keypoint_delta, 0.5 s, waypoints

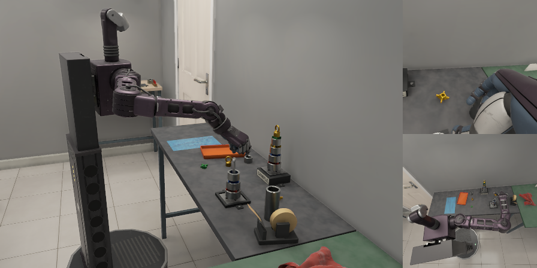R 142 470 1121, 14 93 33, 91 1 -41, 21, tips 13 16 105, 12 63 106, 6 36 62, -8 34 55, -18 33 50. Base. Camera 1478, 0 34 94, 100 -1 0

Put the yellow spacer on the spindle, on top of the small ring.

R637612539520511465493510444t500502499i501497499m500500500r500500500l500500500 B500500500
